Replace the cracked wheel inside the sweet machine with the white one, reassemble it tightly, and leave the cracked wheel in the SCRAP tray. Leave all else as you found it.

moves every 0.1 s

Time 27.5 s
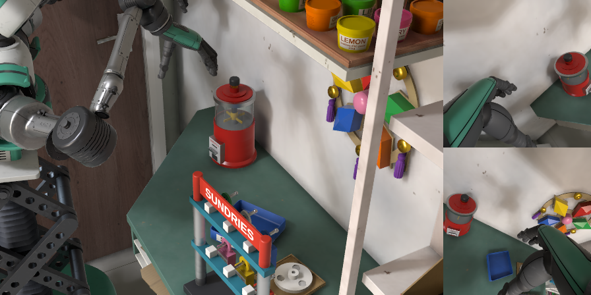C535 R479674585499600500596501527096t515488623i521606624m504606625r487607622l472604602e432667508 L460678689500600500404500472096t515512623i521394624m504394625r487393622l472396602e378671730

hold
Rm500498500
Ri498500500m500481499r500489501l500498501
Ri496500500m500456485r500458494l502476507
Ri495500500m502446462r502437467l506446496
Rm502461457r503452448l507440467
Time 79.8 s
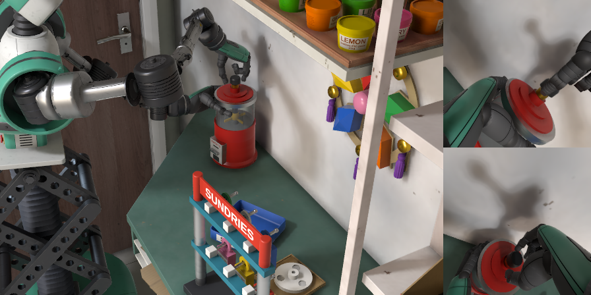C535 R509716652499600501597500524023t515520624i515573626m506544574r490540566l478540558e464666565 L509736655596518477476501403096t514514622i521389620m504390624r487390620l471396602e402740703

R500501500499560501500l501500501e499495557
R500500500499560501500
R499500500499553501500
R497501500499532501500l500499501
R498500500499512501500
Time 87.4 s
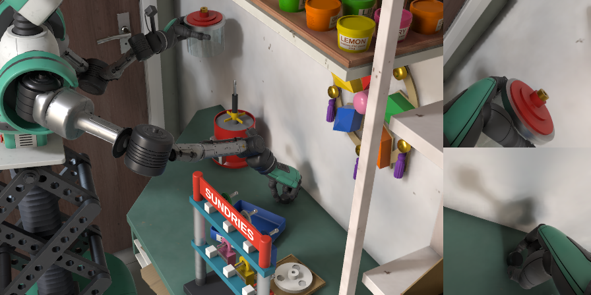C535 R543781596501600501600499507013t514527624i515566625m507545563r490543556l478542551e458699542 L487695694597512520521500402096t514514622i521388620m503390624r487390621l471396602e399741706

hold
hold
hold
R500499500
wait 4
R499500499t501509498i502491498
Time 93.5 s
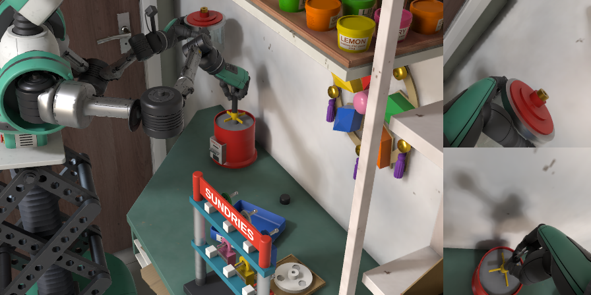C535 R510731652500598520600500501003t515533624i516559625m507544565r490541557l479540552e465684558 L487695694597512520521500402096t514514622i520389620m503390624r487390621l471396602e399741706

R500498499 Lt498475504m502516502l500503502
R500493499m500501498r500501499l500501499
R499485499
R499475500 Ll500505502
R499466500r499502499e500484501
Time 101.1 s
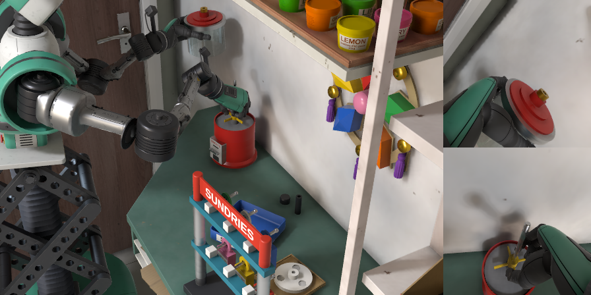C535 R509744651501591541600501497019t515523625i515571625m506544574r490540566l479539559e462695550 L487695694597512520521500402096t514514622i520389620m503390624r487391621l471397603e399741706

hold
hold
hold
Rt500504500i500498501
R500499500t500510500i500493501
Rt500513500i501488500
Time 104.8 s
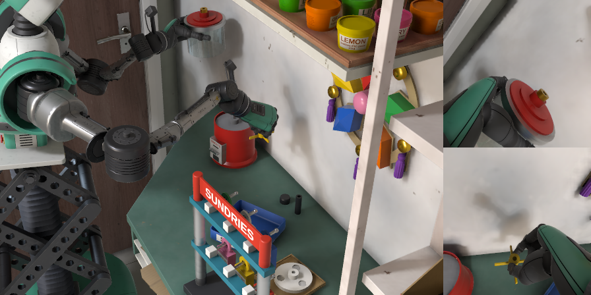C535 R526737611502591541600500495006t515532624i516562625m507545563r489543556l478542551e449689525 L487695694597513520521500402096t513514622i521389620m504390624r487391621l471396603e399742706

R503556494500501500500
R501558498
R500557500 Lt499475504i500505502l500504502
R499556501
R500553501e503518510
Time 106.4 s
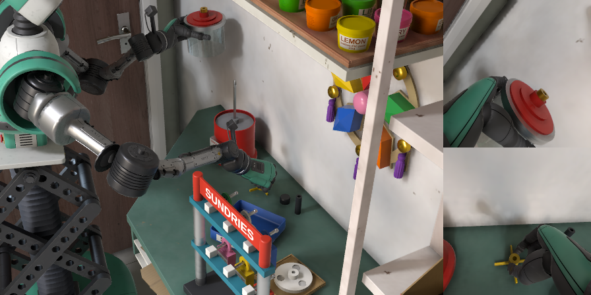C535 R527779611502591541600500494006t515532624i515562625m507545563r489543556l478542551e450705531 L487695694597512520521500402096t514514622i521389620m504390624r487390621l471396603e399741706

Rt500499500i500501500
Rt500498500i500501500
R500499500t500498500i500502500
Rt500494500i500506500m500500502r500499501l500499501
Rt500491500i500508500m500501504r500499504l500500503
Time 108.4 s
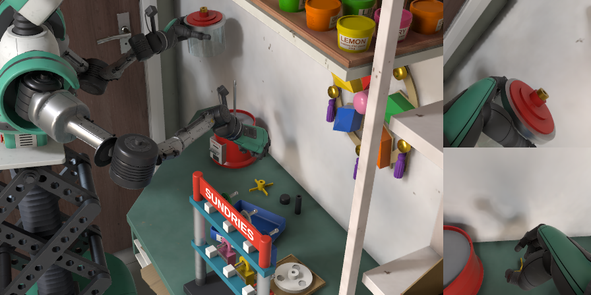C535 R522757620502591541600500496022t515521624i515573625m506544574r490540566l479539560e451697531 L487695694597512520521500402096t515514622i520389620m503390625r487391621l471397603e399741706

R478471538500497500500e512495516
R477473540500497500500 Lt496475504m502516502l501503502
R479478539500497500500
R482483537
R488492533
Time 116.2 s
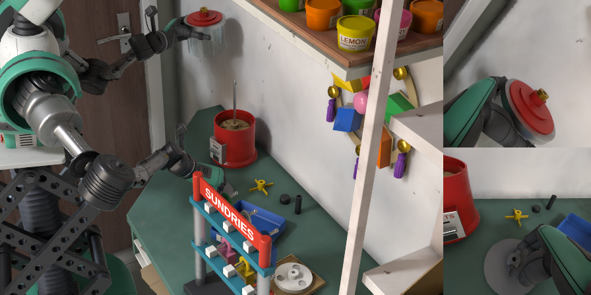C535 R493780607506591540599500485009t515530624i515563626m506545563r490543556l478542550e438702518 L487695694597512520521500402096t514514622i520389620m503390625r487391621l471396603e399741706

R499503499t500499500i500501500
Rt500499500
R499503499t500498500i500502500
Rt499498500i499502500
Rt499494500i499507500m500500501r500500501l500500501
Rt498490500i499511500m500498504r500500503l500499503
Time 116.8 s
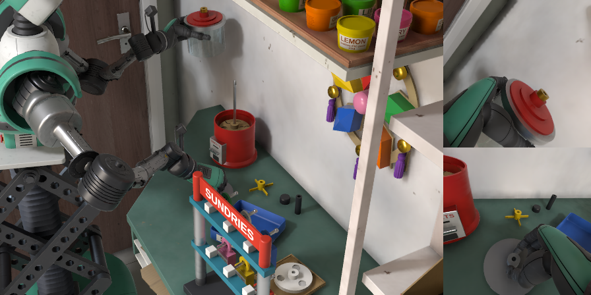C535 R493780607507591541599500485014t516526624i515566625m506545564r490542556l478542551e437702518 L487695694597512520521500402096t514515622i520389621m503390625r487391621l471397603e399741706

Rt498489501i499512500m500499503r500499504l501497504
Rt498490501i500510500m500499507r500498507l501499504
Rt498492501m500500506
Rt497493500m500500506r499500503l500500502
R498501499t498499500i500497500m500500504r500500503l500499504
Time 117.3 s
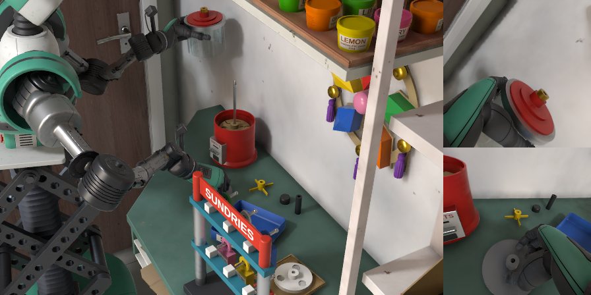C535 R493780607506591541599500485027t517519624i515578625m506543573r490541564l478540556e437702518 L487695694597512520521500402096t514515622i520389621m503390625r487391621l471397603e399741706

R498491500t498507500i500495500m500500502r500500502
R499479501t499513498i501490499m500500497r500500498l501500500
R505465510500498499500t501516497i502487498l501501497
R509458520500496499500t500496500i500501500m500500501r500500501l500500501
R513456530500495500500m500500502r500500502l500500502
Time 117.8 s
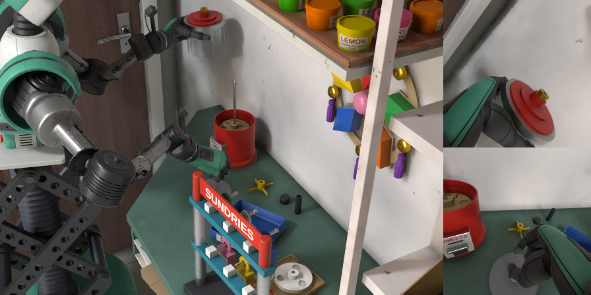C535 R495766612506591541599499488013t515527623i516569624m506543572r490540564l479539558e438700518 L487695694597512520521500402096t514514622i520389621m503390625r487391621l471397603e399741706

R516457535500495500500t499490502m500500502r500500502
R518460539500494500500m500500501r500500501e526494525
R518463541500494500500e528493529
R518469540500494500500
R517475539500495500500
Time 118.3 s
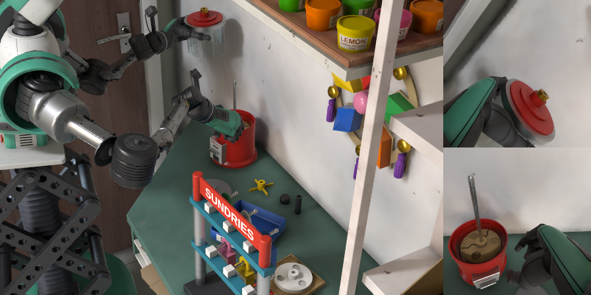C535 R504748632501591541600500498022t515521625i515573625m506543574r490541566l479539559e451697530 L487695694597513521521500402096t513514622i520389621m503390625r487391621l471396603e399741706

R516482540500496500500
R513489540500497500500
R508498536 Lt498474504i501506502r502507502l500503502
R503506530500499499500
R500514520e506506518
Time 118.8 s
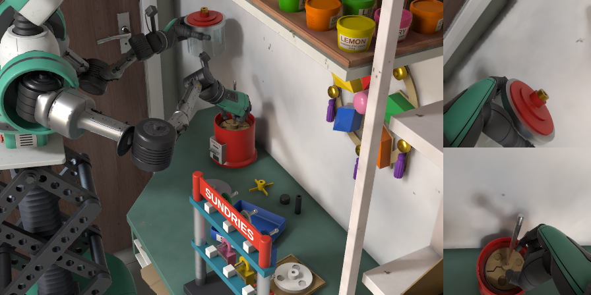C535 R509746650499592540600500502022t515521625i515573625m506543574r490541566l479539559e460699546 L487695694597513521521500402096t513514622i521389620m503390625r487390621l471396603e399741706

R499518510e502506510
R499519503501500500500e499507504
R499518500e498507502
R499512500
Lt499475504i500507502r500507502
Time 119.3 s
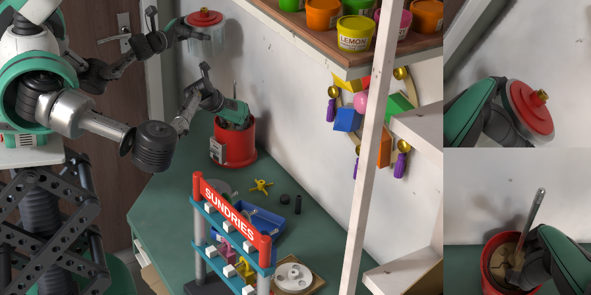C535 R509754652499591541600500502022t515521625i515573625m506543574r490541566l479539559e460702550 L487695694597512520521500402096t513514622i521389620m503390625r488390621l471396603e399741706

hold
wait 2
Rt500507500i500496501
Rt500512500i500490501
Rt500513500i500489500
Ri500490500 Lt500475504
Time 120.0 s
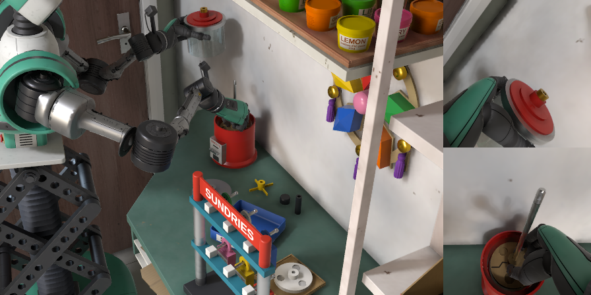C535 R509754652499591541600500502009t516530625i515565626m507543574r490541566l479539559e460702549 L487695694597512520521500402096t513514622i520389620m503390625r487390621l471396603e399741706

Rt500505498i501494498
Rt500509496i501489496m500500497r500500497l500500498
Rt501512495i502488495l501500497
Rt500508498i501493498m500500497r500500497
Rt500506499i501496499m500500497r500500497l501501498
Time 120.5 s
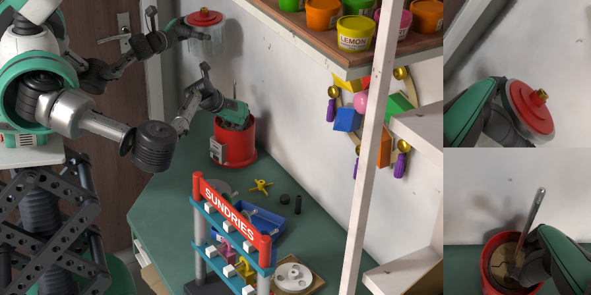C535 R509754652499591541600500502009t516530624i515564625m507544571r490540563l479539556e460702549 L487695694597512520521500402096t514514622i520389620m503390625r487390621l471396603e399741706

Rm500500497r500500497l500500498
Ri501495499m500500497r500500497l500500498
Rm500500497l500500498
hold
Rm500501498r500501499l500501499
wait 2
Rt500503499i500497499
R500498499t500501500i500500501m500499501r500499500
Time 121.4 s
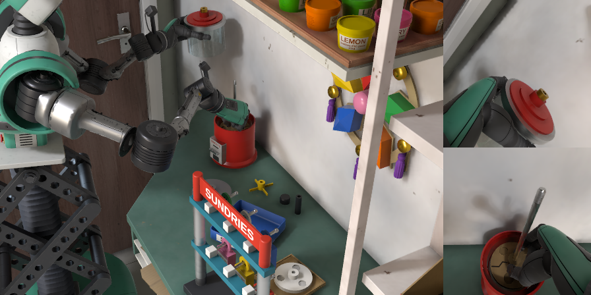C535 R509754652499591541600500502010t516530624i516565626m507545565r490541559l479541553e460702550 L487695694597512520521500402096t514514622i520389620m503390625r487390621l471396603e399741706

Rt500499500i500501500
Rt500498500i500502500
Rt500498500
R499499500t500497500i500503500
Rt500497500m500500502r500500502l500500502
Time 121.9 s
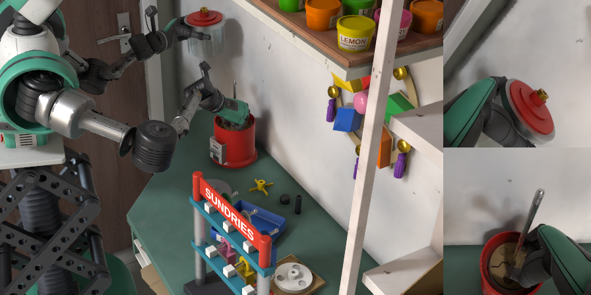C535 R509754651499591541600500502014t515527624i515568626m507544566r490540559l479541553e460702549 L487695694597512520521500402096t514514622i520389620m503390625r487390621l471396603e399741706

Rm500500505l501498503
Rm500500506l501498503 Lr499507502l501503502
R499499500m499500505r500500502l500498503
Rl500500502
Rm500500502r500500502l500500502
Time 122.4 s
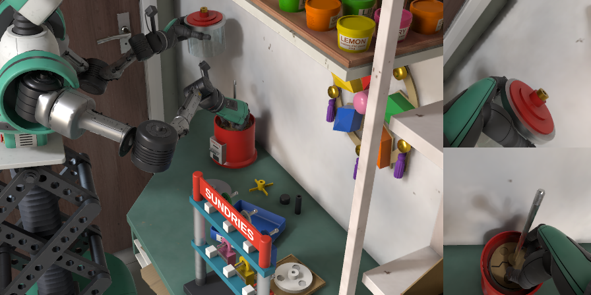C535 R509754652499591541600500502016t515525624i516569626m506543574r491540563l479539558e460702549 L487695694597512520521500402096t515514622i520389620m503390625r487390621l471396603e399741706

R499499500r500500502
Rr500500502l500500502
Rt500505500i500494500r500500503
hold
Rt500505500i500493500 Lt498475504i501507503
Rt500502500i500495500
Rt500505499i501493498r500500499
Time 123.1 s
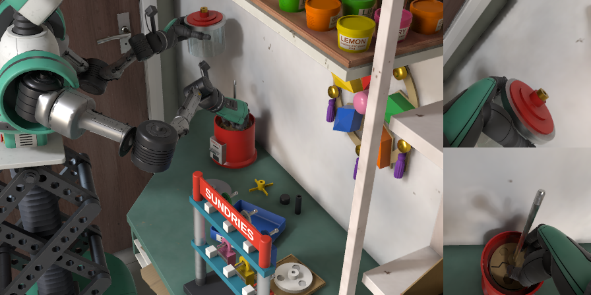C535 R509754652499591541600500502010t515528625i515564627m507543574r491540566l479539560e460701549 L487695694597512520521500402096t514514622i520389620m503390625r487390621l471396603e399741706

Rt500511497i501488496m500500497r500500497l501501498
Rt501515495i502485494
Ri502486495m500500497r500500497l501500497
Rm500500497r500500497l500500497
Rm500500497 Lt497475504
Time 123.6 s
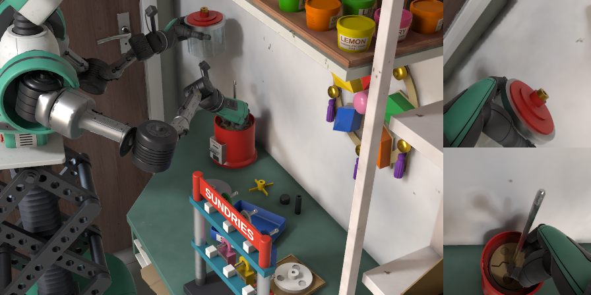C535 R509754652499591541600500502008t516530624i515562625m507544571r491540563l479539557e460702549 L487695694597512520521500402096t514514622i520389620m503390625r487391621l471396603e399741706

Rm500500497r499500497l500500498
Rm500500497l500501498
Rm500500497r500501497l500501498
hold
Rm500500497r500501498l500501498
R499496499
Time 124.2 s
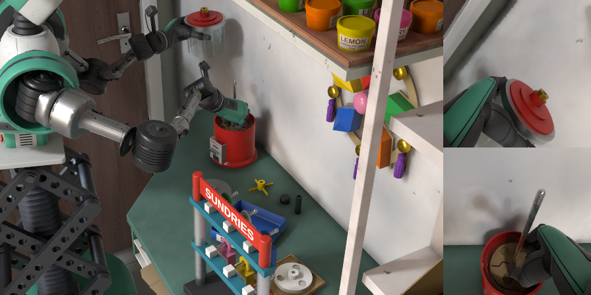C535 R509754652499591541600500502008t516530624i515563625m507544565r490541558l478541553e460702549 L487695694597512520521500402096t514514622i520389620m503390625r487390621l471396603e399741706

R499489499
R499479500m500501499r500501499l500501499
R499470500
R499461500
R499452500t500513496r499501499e504480499
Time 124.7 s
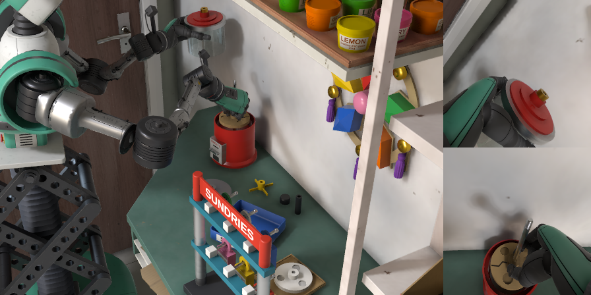C535 R509743652499591541600500502008t516530624i515563625m507545563r490542556l478542551e461698549 L487695694597512520521500402096t514514622i520389620m503390625r487390621l471396603e399741706

R499448500e504478499
R499446500e504477501
R499446500e503478502
R499446500e503478504
R499451498500501500500e502480504
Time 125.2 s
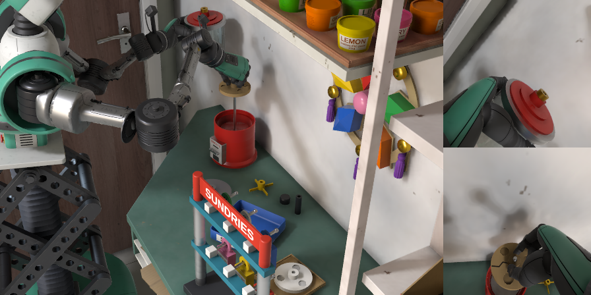C535 R509719652499591541600500502009t515530624i515563625m507545563r490543556l478542551e463686550 L487695694597512520521500402096t514514622i520389620m503390625r487390621l471396603e399741706

R499459494500502500500e501483502
R500472485500506500500
R501490474500511500500
R502503464500515500500
R502511458500518500500
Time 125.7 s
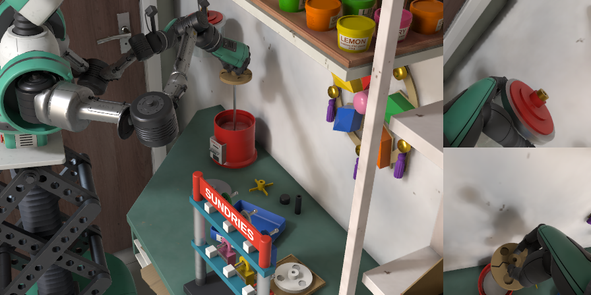C535 R510705643505591541599500488009t515530624i515563625m507545563r490543556l478542551e461682545 L487695694597512520521500402096t514514622i520389620m503390625r487390621l471396603e399741706

R502514455500519501500
R502516455500520501500e488503476
R503516456500520500500e488502479
R502518458499520500500e488503479
R502520459499520501500
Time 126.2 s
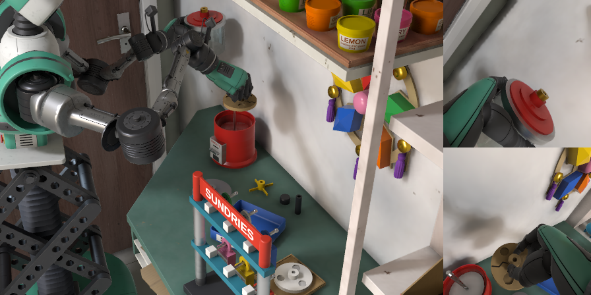C535 R512712622517591538591500458009t515530624i515563625m507545563r490543556l478542551e455684533 L487695694597512520521500402096t514514622i520389620m503390625r487390621l471396603e399741706

R502522459500520501500
R502523460500519500500
R502525462500519500500
R502527463500520500500
R502528464500520501500
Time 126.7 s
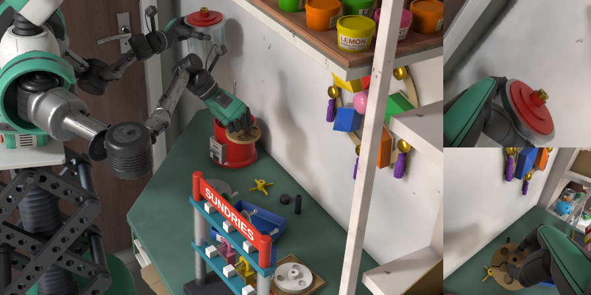C535 R513726600530591529569501427009t515530624i515563625m507545563r490543556l478542551e449688526 L487695694597512520521500402096t514514622i520389620m503390625r487390621l471396603e399741706

R502530466499520501500
R502532466499520500500e495505495
R502533467500520500500
R502532467500520500500
R502533467500520500500
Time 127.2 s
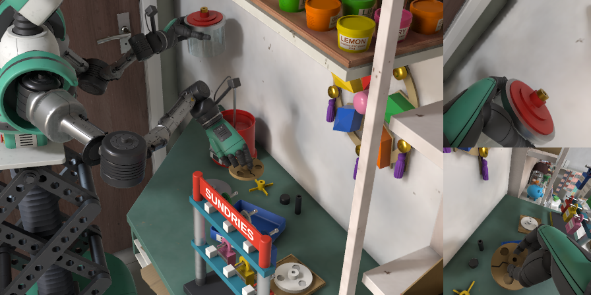C535 R514740584537591518543501410009t515530624i515563625m507545563r490543556l478542551e446692523 L487695694597512520521500402096t514514622i520389620m503390625r487390621l471396603e399741706

R502533467500520500500
R503534467500519501500
R502536469500518501500
R502540476500515500500
R501543486500509500500e503512507
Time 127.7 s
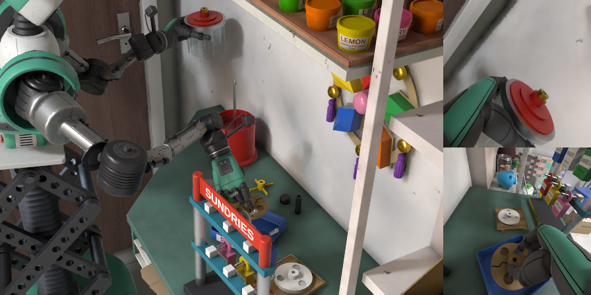C535 R515760566540591504508500400009t515530624i515563625m507545563r490543556l478542551e445698524 L487695694597512520521500402096t514514622i520389620m503390625r487390621l471396603e399741706

R500541495e504511508
R499533499e503510507
R499524500e502509506
R499515500e501506504
R499508500e501503503
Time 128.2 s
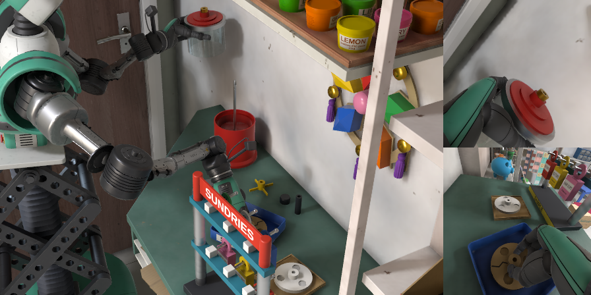C535 R516776564540591502506500400009t515530624i515563625m507545563r490543556l478542551e447703527 L487695694597512520521500402096t514514622i520389620m503390625r487390621l471396603e399741706

R499503500
R499502500500500500500
hold
hold
Re499505500
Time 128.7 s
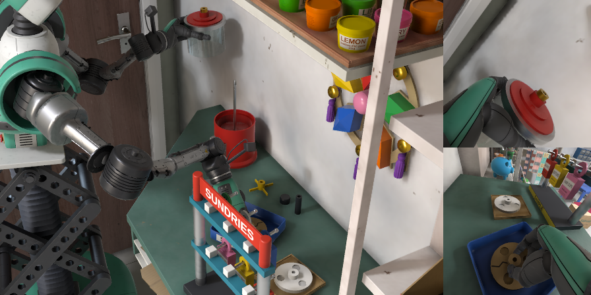C535 R516777564541591502505500400009t515530624i515562625m507545563r490543556l478542551e447703527 L487695694597512520521500402096t514514622i520389620m503390625r487390621l471396603e399741706

Re495513499
Re491519499
R500501500e489522500
Re489522501
Re488523501
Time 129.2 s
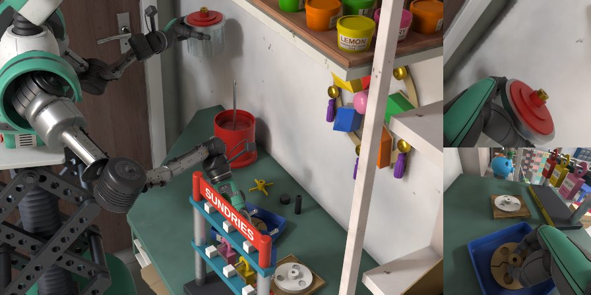C535 R516777565541591502506500400009t515529624i515562625m507545563r490543556l478542551e443711527 L487695694597512520521500402096t514514622i520389620m503390625r487390621l471396603e399741706

Re488524503
Re487524504
Re486525506
R499501499e485526508
Re485526509
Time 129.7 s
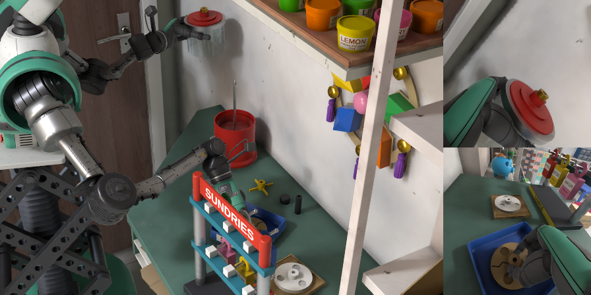C535 R516777565540591503506500400009t515529624i515562625m507545563r490543556l478542551e436723529 L487695694597512520521500402096t514514622i520389620m503390625r487390621l471396603e399741706

Re484527511
R500501498e485524512
Re490515509
hold
hold
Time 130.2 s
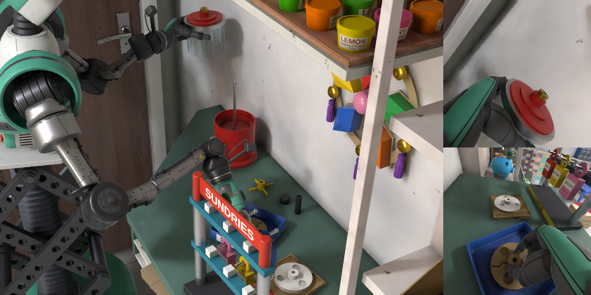C535 R516777565541591503506500400009t515529624i515562625m507545563r490543556l478542551e431732533 L487695694597512520521500402096t514514622i520389620m503390625r487390621l471396603e399741706

hold
R500500500
Rt502513497r500501500
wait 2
Rt500509498i501491498
Rt500502499i500498499
R499501500t500499500i500501500
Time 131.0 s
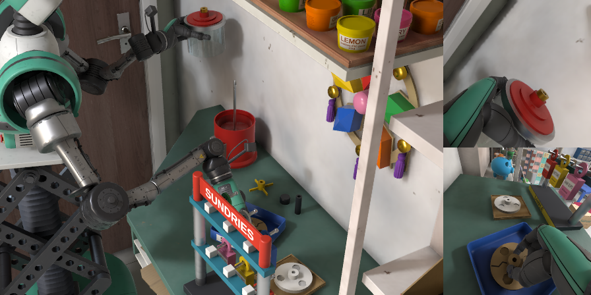C535 R516777565541591503506500400010t516528624i515563625m507545563r490543556l478542551e431732533 L487695694597512520521500402096t514514622i520389620m503390625r487390621l471396603e399741706

R499501499500501500500t500499500i500501500
Rt500498500i500502500
Rt500498500i500503500
Rt500493500i500509500m500500502r500499502l500499501
R500500500t500486500i500517500m500499506r500498506l501498505
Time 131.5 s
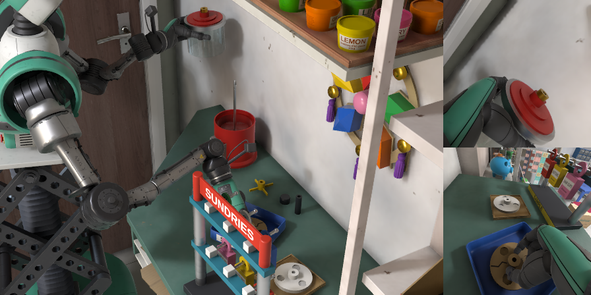C535 R515777564541591502505500400018t516523624i516569625m507545564r490542557l478541552e431732533 L487695694597512520521500402096t514514622i520389620m503390625r487390621l471396603e399741706

Rt499483500i500520500r500499504l500499503
Rt499489500i499517500m499500506r500497504l501499505
Rt499498500i499510499m499500506r500498504l501499504
Rt500503500
Ri500501500
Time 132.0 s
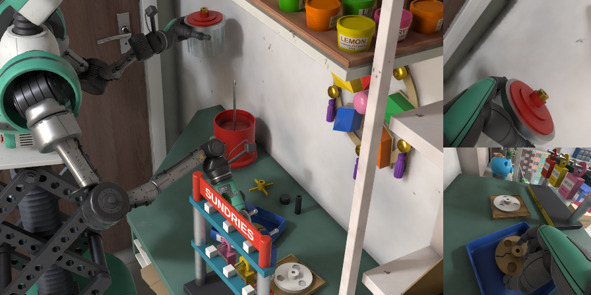C535 R516777565540591502505500400038t515513624i515588624m506544574r490539564l479539558e431732534 L487695694597512520521500402096t514514622i520389620m503390625r487390621l471396603e399741706

Ri500498500r500500502l500500501
R499496500i500496501
R499486500i500495501r500501501
R500475498i500495501r500501501
R503469493i500496500
R508472485500501500500
